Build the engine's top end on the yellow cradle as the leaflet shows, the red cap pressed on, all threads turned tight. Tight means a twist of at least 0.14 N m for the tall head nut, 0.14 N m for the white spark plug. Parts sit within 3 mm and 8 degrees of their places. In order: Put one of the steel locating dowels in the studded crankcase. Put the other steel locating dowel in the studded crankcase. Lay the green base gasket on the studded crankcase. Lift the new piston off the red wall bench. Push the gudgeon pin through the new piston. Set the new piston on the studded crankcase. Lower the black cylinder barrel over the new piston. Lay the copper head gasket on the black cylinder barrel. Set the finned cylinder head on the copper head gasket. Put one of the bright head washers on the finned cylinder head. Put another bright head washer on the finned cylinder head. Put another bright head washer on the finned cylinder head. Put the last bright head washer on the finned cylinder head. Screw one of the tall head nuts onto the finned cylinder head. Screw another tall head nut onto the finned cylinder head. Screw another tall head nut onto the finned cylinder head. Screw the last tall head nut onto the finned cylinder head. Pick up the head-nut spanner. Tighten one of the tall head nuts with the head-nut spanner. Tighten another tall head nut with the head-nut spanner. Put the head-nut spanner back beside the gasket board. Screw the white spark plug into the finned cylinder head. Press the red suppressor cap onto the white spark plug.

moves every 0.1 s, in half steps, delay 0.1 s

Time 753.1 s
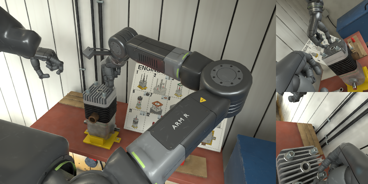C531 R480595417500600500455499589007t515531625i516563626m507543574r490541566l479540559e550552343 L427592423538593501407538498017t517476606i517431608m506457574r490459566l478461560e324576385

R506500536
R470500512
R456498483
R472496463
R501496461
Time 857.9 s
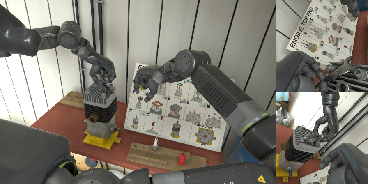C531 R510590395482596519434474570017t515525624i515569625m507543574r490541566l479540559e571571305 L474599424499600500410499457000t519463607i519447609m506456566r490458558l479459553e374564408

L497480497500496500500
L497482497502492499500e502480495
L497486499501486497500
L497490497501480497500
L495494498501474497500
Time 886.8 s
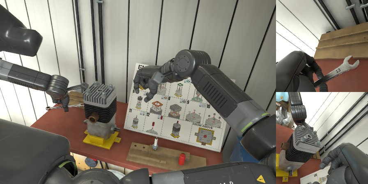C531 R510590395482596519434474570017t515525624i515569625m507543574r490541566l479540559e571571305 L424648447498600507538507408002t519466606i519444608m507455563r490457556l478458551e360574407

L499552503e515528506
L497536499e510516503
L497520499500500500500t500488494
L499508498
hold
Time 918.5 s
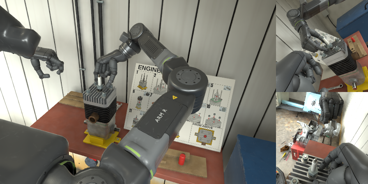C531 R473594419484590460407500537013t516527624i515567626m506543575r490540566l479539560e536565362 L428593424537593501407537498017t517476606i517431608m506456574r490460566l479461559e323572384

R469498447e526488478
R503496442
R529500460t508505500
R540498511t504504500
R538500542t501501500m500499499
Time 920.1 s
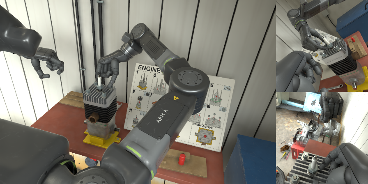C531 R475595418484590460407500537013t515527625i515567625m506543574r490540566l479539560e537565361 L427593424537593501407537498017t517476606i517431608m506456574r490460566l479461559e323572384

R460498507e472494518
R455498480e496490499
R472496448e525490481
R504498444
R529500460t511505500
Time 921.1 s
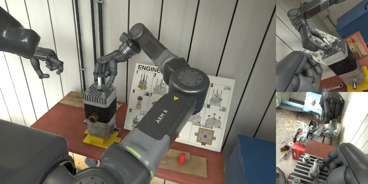C531 R473594419484590460407500537013t516527624i515568626m506543574r490540566l479539560e536565362 L427592423537593501407537498017t517476606i517431608m506456574r490460566l479461559e323572384

R471496447e526488478
R503498442
R528502459t510505501
R540498511t505505500
R534500543t501501500m500499499
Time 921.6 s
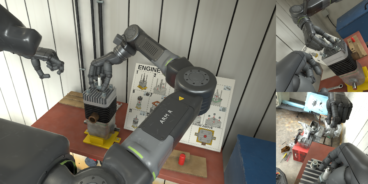C531 R472594412485591460407500537014t515527625i515566626m506545575r490540566l479539560e540564359 L427593424538593501407538498017t517476606i517431608m506456574r490460566l479461559e323572384

R504500547m500499499
R474500528t499499500i499496499
R458498483e494492502
R471498447i500500499e528490478
R503498442i500501500e540494469
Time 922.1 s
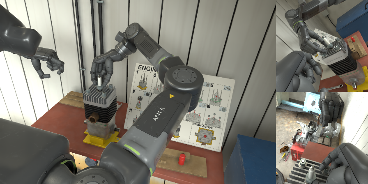C531 R469595419484590460407500537014t512526625i515566625m506543574r490540566l479539560e534565363 L427593424537593500407537498017t517476606i517431608m506456574r490460566l479461559e324572384

R529500460t509506500e535502473
R542498511t505505499
R536500543t501502500m500499499
R504500547m500499500
R472500529t499499500i500496499
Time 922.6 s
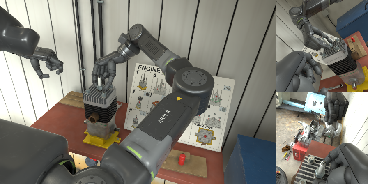C531 R474595418484590460407500537013t516528624i515569626m506544574r490540566l479539560e536565362 L427592423537593501407537498017t517476606i517431608m506456574r490460566l479461559e323572384

R458498483e496492499
R469496447e528486476
R503496442e540494469
R528500459t510505500m500501500
R542498511t505505500
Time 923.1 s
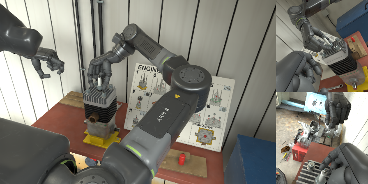C531 R469595413485591460407500536017t512523625i515566625m506543574r490540566l479539560e539563359 L428593424537593500407537498017t517476606i517431608m506456574r490460566l479461559e323572384

R534500543t501502500m500499499
R504500549t499500500m500499499
R474502528
R458498483e492488503
R468496445
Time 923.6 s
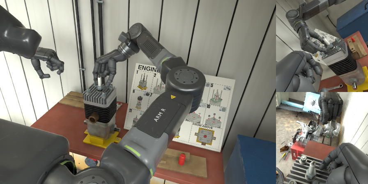C531 R472595420484590460407500537013t515527624i515566625m506544574r490540566l479539560e534565363 L428593424537593501407537498017t517476606i517431608m506456574r490460566l479461559e324572384

R503496442
R529500460t510506500
R540498511t505505500
R534500543t501501500m500498499
R504500547
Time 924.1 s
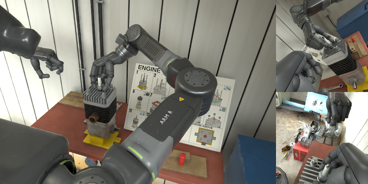C531 R472594413485590460407500536014t516527624i515568625m506544575r490540566l479539560e540564359 L427592423538593501407538498017t517476606i517431608m506456574r490460566l479461559e323572384

R474500528e462496526
R460498482e494490502
R467496448e526492478
R481498452e525496481
R488500470t509506500
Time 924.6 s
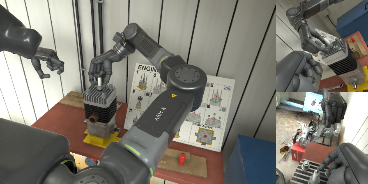C531 R469594416485591461407500537018t507522624i515566625m506544574r490540566l479539560e536564361 L428593424537593500407537498017t517476606i517431608m506456574r490460566l479461559e323572384

Rt507509499
Rt504507499
Rt501503500
Rt498500500
R503498497t497499500
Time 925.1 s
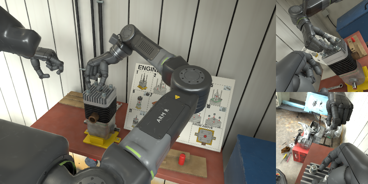C531 R466595413484590460407500537011t518529624i515566625m506544574r490540566l479539560e538564360 L427593424537593501407537498017t517476606i517431608m506456574r490460566l479461559e323572384

R505500496t497499500
R504500499t497499500
Rt497498500 L501498497
Rt496498500
hold
R514498493t495498500
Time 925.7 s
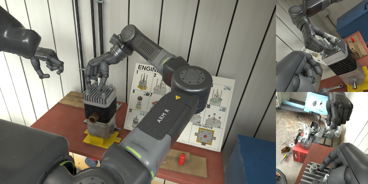C531 R467595413484590460407500537012t517528624i515566625m506544574r490540566l479539560e538564360 L427593423537593501407537498017t517476606i517431608m506456574r490460566l479461559e323572384

R535498486
R547498501
R545500531t501500500
R518498547
R485500541t502501500e454498533
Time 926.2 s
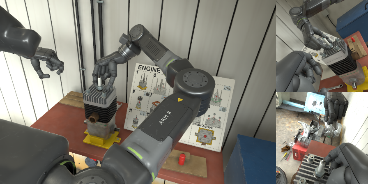C531 R474595416484590460407500537016t513526624i515572626m506544575r490540566l479539560e539565359 L427592423537593501407537498017t517476606i517431608m506456574r490460566l479461559e323572384

R461498505e476490515
R461498461e514492487
R486498441t501500500e537496472
R518498449e540500469
R536498488t507506500
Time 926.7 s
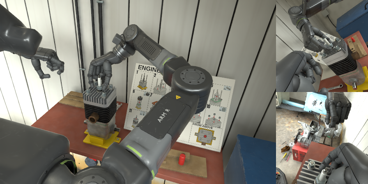C531 R469595413485591460407500537016t512524624i515566625m506544574r490540566l479539560e538564360 L428593424537593501407537498017t517476606i517431608m506456574r490460566l479461559e323572384

R541498532t502502500
R519498548t500501500
R487500543
R464500506
R463498460e514488487
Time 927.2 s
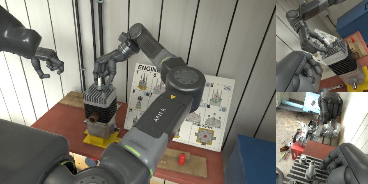C531 R471595419484590460407500537012t515528624i515565625m506544574r490540566l479539560e534565363 L428593424537593500407537498017t517476606i517431608m506456574r490460566l479461559e324572384

R486496441t500499500
R518498447
R535500486t507505500
R541500532t502502500
R519500548t500501500
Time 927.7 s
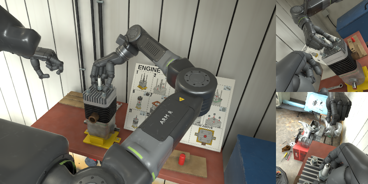C531 R473595414484590460407500536015t516527624i515570626m506544575r490540566l479539560e539565360 L427592423538593501407538498017t517476606i517431608m506456574r490460566l479461559e323572384

R490500544
R464498506
R461498461e512486487
R486496441e536488470
R518498447e540498469
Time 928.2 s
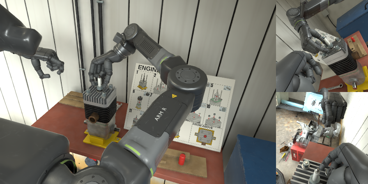C531 R469595416485591461407500537017t508523624i515566625m506544574r490540566l479539560e536564362 L428593424537593500407537498017t517476606i517431608m506456574r490460566l479461559e323572384

R537500485t507506500
R543500532t502502500
R521500550
R487500543t499500500
R463498504i500497500
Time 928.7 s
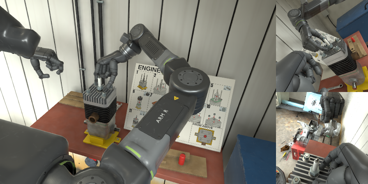C531 R473595420484590460407500537013t516528625i515567625m506544574r490540566l479539560e535565363 L428593424537593501407537498017t517476606i517431608m506456574r490460566l479461559e323572384

R461498461i500499500e512486487
R487496443e534486471
R518498447e540500469
R537500485t507506499
R541500532t502502499
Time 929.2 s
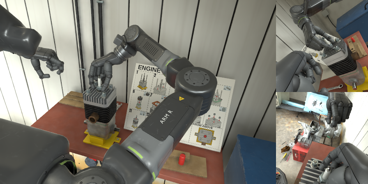C531 R471595412484591461407500537014t514527625i515566625m506546576r490540566l479539560e540564359 L427592423538593501407538498017t517476606i517431608m506456574r490460566l479461559e323572384

R519500548
R490500546t499499500
R464500506
R461498461e514490487
R483496451
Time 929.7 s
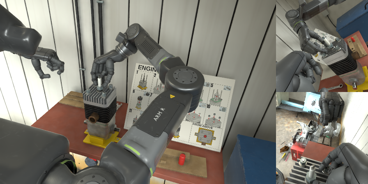C531 R470595419484590460407500537014t513526624i515566625m506544574r490540566l479539560e534565363 L428593424537593500407537498017t517476606i517431608m506456574r490460566l479461559e324572384

R512496479
R520498502t510506500
R515500507
Rt501501500
Rt499500500
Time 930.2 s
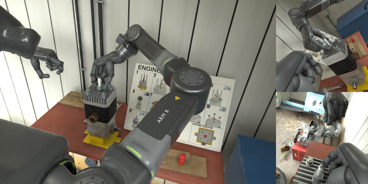C531 R471595415484590460407500537013t517527624i515566625m506544574r490540566l479539560e538565361 L427593423537593501407537498017t517476606i517431608m506456574r490460566l479461559e323572384

Rt498500500
hold
R501496497
R499496498
hold
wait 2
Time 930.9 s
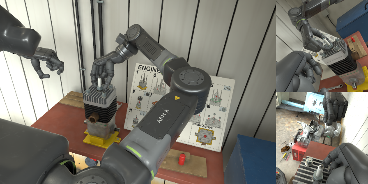C531 R471595416484590460407500537013t515527624i515566625m506544574r490540566l479539560e537565361 L427593423537593501407537498017t517476606i517431608m506456574r490460566l479461559e323572384

Rt500495500i500505500
hold
hold
Rt500499500
R498498494506498498500
R494498487515498495500
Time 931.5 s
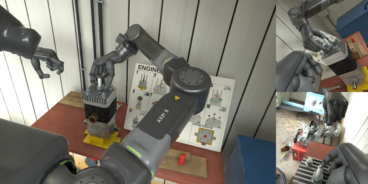C531 R471595416485591461407500537020t515522624i515571625m506544574r490540566l479539560e537565361 L427593424537593501407537498017t517476606i517431608m506456574r490460566l479461559e323572384

R488498485521496493500
R486500484523496492500
R487500488517496494500
R488498496509498497500e499488496
R487498500
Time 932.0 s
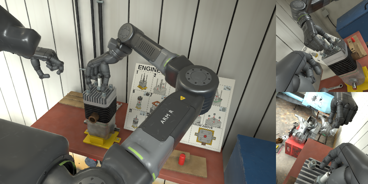C531 R468595414491597476406500534021t515521624i515571625m506544574r490540566l479539560e540561358 L427592423537593501407537498017t517476606i517431608m506456574r490460566l479461559e323572384

R486498503500500500500
R485498501t500504500
R485498501t500507499
R485498501t501510499
R484498501t501513499
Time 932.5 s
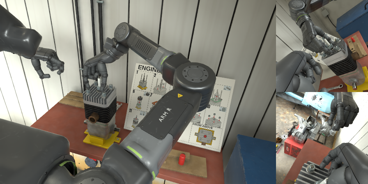C531 R466595414492597476406500534029t515513625i515571625m506544574r490540566l479539560e538561359 L428593423537593501407537498017t517476606i517431608m506456574r490460566l479461559e323572384

R482498502t501516499
R482498502t501519498
R484500501t501523497
Rt501526497
Rt501529496
R485498501t501532495
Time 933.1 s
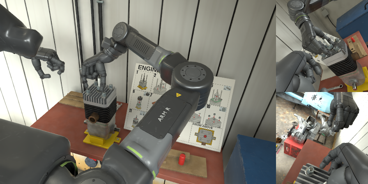C531 R464595415492597476406501534034t515509625i515571625m506544574r490540566l479539560e537561360 L428592423537593501407537498017t517476606i517431608m506456574r490460566l479461559e324572384

Rt502534494
Rt502536493
R482498502t502538492
R479498501t502540491
R477498502t502542490
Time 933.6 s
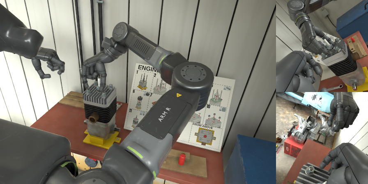C531 R464595414492597475406501534032t516510625i515571625m506544574r490540566l479539560e537561360 L428592423537593501407537498017t517476606i517431608m506456574r490460566l479461559e324572384

Rt501542490
hold
hold
R492498501t500541489
R503498497t500542489
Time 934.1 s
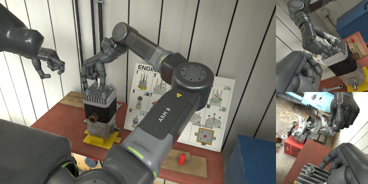C531 R464595414492597475406501534031t516511625i515571625m506544574r490540566l479539560e537561360 L428592423537593501407537498017t517476606i517431608m506456574r490460566l479461559e323572384

R509498495
R507496495t499536489
R507496495e508496493
R505496496t499525491i500503500
R501494497t499521492
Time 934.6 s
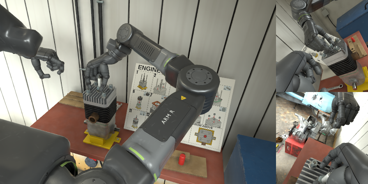C531 R468596413492597475406501534015t515528623i515571625m506544574r490540566l479539560e540561358 L428592423537593501407537498017t517476606i517431608m506456574r490460566l479461559e323572384

Rt499518493m500498500
Rt498516494
Rt498514495m500497500
Rt498513495
Rt498511496m500496500
Rt497510497
Rt497508498
Rt497507498m500497499
Rt497506498
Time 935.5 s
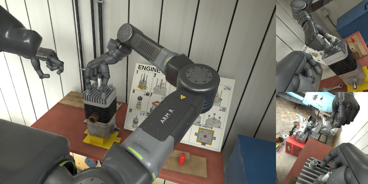C531 R468596413492596475406501533017t515527623i515574625m506543575r490540566l479539560e541561357 L427593424537593501407537498017t517476606i517431608m506456574r490460566l479461559e323572384

Rt497505499
Rt497504499m500498498
Rt497503499
Rt497502499
Rt497501500m501499498
Rt498500500
Rt498499500m501499498
Rt498499500m500499498
Rt498498500
R503490497t499498500
R503482497t500497500m500500499
R501466497t502497500
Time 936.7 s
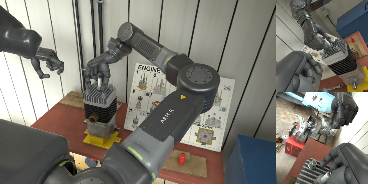C531 R469594413491597475406500534021t513522624i515574625m506542573r490540566l479539560e541560357 L427593423537593501407537498017t517476606i517431608m506456574r490460566l479461559e323572384

R501452496
R501438496m500501501
R503438497t501502500i500498500
R520464491502502499500t501504500i500496500e506480485
R542494481506502498500
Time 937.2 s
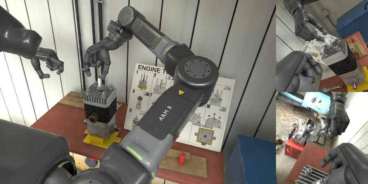C531 R469581413491597476406500534022t515521624i515573625m506543574r490540566l479539560e538556357 L427593423537593501407537498017t517476606i517431608m506456574r490460566l479461559e323572384

R566526471508504497500t500499500i499500500
R579548464508504497500t501510498i501490498m500500499r500500499l500501499
R584556462508504497500t500500501i500498500m500500501r500499500l500501500e568532440
R581556464509504497500t501507499i501492498m499500500r500500499e559530437
R582556463509504495500t501520494i502480493m500500498r500500497l500500498e555534434
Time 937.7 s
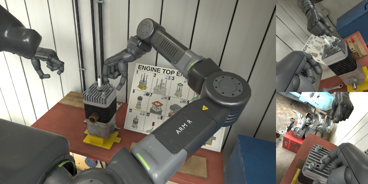C531 R487591405493598483407500537013t515526624i516566625m506543574r490540566l479539559e552560345 L428593423537593501407537498017t517476606i517431608m506456574r490460566l479461559e323572384

R582556463509504497500t499498501i499503501m500500501r500501500l500499500e549534434
R583556465509504497500t499492502m500500501r500500501
R582558463508504497500t499487503l500500501
R582558463507504495500
R581556465507504495500
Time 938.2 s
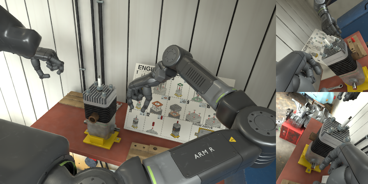C531 R509607397495599491409499541015t515526624i515568625m506543574r490540566l478539559e565569327 L428592423537593501407537498017t517476606i517431608m506456574r490460566l479461559e323572384

R579558466507504495500e522528435
R580558468506502498500e517526439
R580558468506502498500e513522440
R581560470505502496500
R581562470505502496500
